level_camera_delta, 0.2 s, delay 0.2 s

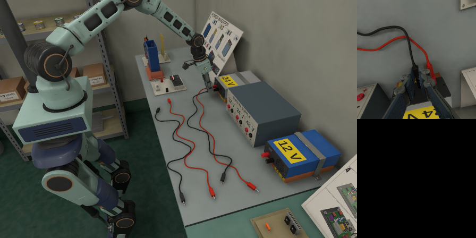R 118 670 1079, 25 97 6, -25 1 97, 12. Base. Camera 731, -4 63 78, 100 7 0

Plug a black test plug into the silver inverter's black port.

R521502506501499495488 B500500500
